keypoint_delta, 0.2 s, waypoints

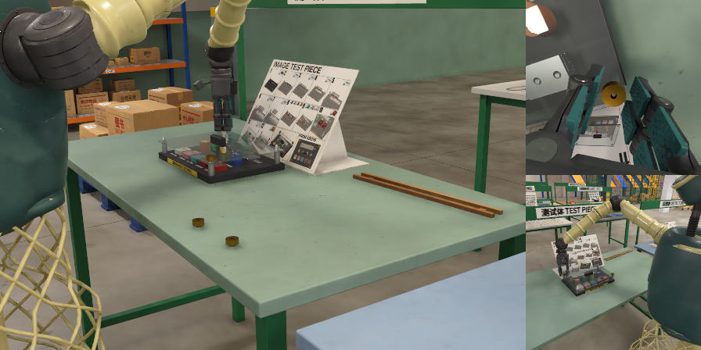R -134 384 1950, 0 100 0, 6 0 100, 33. Base. Camera 466, -1 27 96, 100 3 0

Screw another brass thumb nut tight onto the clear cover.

R501501500524499505477499497 B501500500
